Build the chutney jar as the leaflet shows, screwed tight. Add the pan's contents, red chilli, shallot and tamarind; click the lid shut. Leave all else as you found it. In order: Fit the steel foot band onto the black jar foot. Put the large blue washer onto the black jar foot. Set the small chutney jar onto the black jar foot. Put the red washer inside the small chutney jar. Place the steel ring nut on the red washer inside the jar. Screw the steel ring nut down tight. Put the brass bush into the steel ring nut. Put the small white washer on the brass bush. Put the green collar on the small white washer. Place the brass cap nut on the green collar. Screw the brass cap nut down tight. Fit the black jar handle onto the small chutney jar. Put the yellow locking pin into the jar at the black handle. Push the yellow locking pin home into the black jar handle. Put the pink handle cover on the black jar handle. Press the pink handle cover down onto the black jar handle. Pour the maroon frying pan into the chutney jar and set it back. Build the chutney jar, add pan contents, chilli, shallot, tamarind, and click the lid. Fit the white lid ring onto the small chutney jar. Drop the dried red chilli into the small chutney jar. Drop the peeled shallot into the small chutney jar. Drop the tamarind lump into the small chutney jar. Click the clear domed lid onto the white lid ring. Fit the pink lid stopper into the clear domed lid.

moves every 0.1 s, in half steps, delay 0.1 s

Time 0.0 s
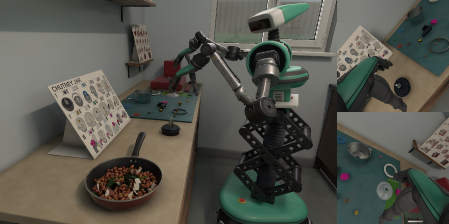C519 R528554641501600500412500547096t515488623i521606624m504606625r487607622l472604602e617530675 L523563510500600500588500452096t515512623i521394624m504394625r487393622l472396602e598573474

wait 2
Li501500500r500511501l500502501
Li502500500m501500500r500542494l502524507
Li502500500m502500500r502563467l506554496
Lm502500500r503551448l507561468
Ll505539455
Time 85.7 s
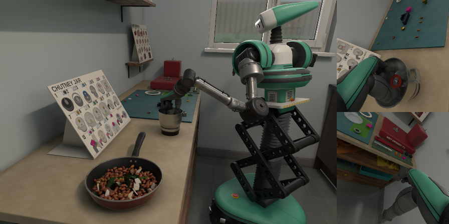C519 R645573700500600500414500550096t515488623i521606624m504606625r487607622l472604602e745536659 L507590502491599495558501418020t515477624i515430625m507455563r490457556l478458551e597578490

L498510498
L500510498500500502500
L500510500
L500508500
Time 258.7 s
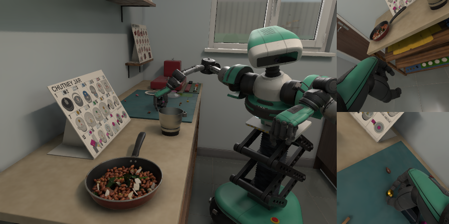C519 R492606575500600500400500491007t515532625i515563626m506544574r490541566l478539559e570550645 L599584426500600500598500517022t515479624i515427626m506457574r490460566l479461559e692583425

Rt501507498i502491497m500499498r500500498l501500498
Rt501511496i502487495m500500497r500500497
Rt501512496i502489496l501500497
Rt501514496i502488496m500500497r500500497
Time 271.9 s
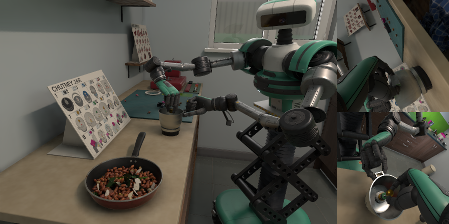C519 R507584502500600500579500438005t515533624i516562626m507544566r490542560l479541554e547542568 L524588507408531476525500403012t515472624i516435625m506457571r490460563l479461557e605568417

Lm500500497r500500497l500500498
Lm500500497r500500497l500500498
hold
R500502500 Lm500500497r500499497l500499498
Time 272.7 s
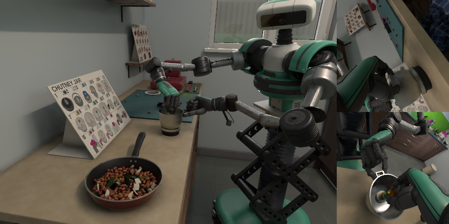C519 R507585501498600501579502439005t515533624i516562626m507544566r490542560l479541554e547542568 L524589506408532476525500403011t515472624i515435625m506456564r491459557l479459552e606568417

R500510500
R500508500502500502500
R500508500 Lr500498499
R500510500
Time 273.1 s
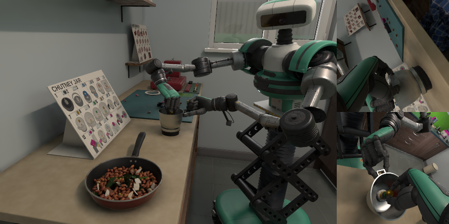C519 R507587501496600502579504439005t515533624i516562626m507544566r490542560l479541554e547543568 L524589506408532476525500403012t515472624i515435625m506455562r490458556l478458551e606568417

R500510500
R500506500
R502504500
R502504500
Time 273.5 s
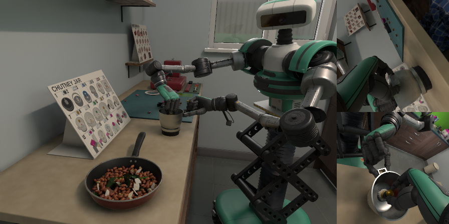C519 R507589501496600503579505439005t515533624i516562626m507544566r490542560l479541554e548543567 L524589506408532476525500403012t515472624i515435625m506455562r490457556l478458551e606568417

R500504500i500494499
R500498500
hold
hold
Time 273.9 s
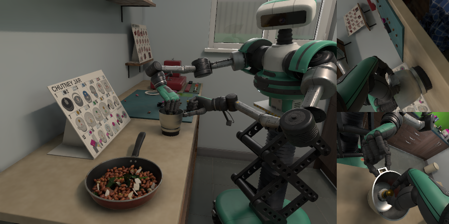C519 R507590501496600503579505439005t515533624i515562626m507544566r490542560l479541554e548544567 L524589506408532476525500403012t515472624i515434625m506455562r490457556l478458551e606568417

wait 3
Rt502508498i501492498
Rt502509497i501491497r500500499l500500499
Rm500500499r500500498
R500500500500506500500m500501498l500501498
R500500500500530500500
R500500500500560500500
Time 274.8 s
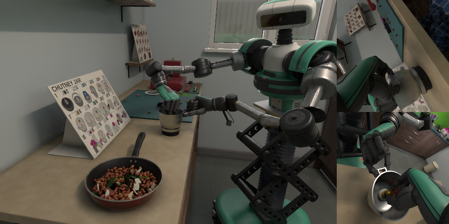C519 R507590501496600503576505435005t515532624i515561626m507545565r490542558l478541552e548544568 L524589506408532476525500403012t515471624i515434625m506455562r490457556l478458551e606568417

R500502502500586500500
R500500502498600500500t501511498r500501499
R500502502498606500500t502512497i502490497m500500499l500500499e521516591
R502502502500608500500t502514496i502488496
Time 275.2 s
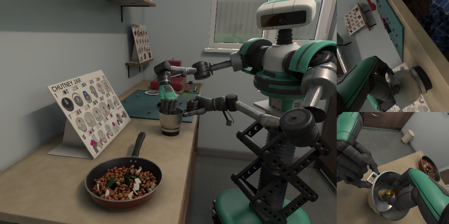C519 R507590502499600505523505403005t515533624i515561626m507545564r490543557l478542552e550549583 L524589506408532476525500403012t515472624i515434625m506455562r490457556l478458551e606568417

R502502502500608500500t502516495i502486496r499500499
R502502502498608500500t503517495i502484495
R502504502500606500500t504518494i503482494
R502504502500606500500m500500499
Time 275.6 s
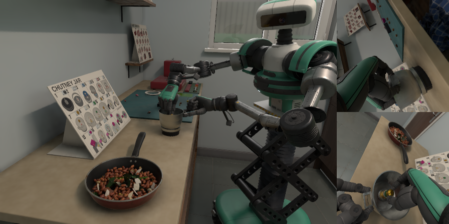C519 R507590502503600504447505415004t514534624i515561626m507545563r490543556l478542551e554550596 L524589507408532476525500403012t515472624i515434625m506455562r490457556l478458551e606568417

R502504500502608502500
R500504500502610502500
R500502500502608500500
R500502500502608500500e485510419
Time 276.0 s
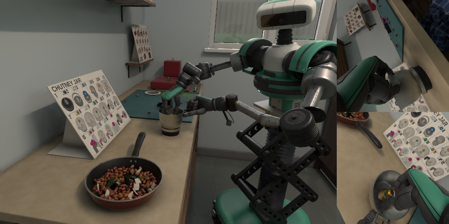C519 R507590502505600500403504477004t515534624i516561626m507545563r489543556l478542551e553552591 L524589507408531476525500403012t515472624i515434625m506455562r490457556l478458551e606568417

R500502500502608500500
R502502500502606500500
R502502500504596500500e493486416
R502502498504578500500e481442439
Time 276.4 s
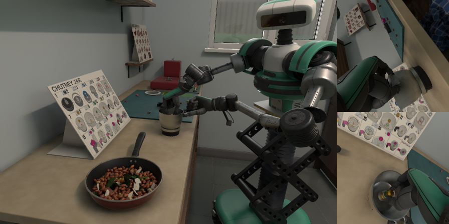C519 R508590502504600496414506551004t515533624i516561626m507545563r489543556l478542551e551555574 L524589506408532476525500403012t515472624i515434625m506455562r490457556l478458551e605568417

R500500500504546500500e483444467
R500500502502518498500
hold
hold
